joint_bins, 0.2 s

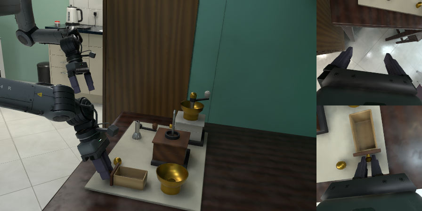R joints 6 47 -35 96 -32 -53 -87, 456 -338 782, 40 -12 -91, -29 -96 0, 16. L joints -15 35 -16 129 -61 -53 -106, 315 149 885, 34 -33 -88, -45 -88 15, 94. Torso joints 507. Camera 508 -1046 1281, 11 93 -36, 99 -9 8

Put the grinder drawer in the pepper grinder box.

123 131 132 145 120 116 139 1 128 128 128 128 128 128 128 255 128
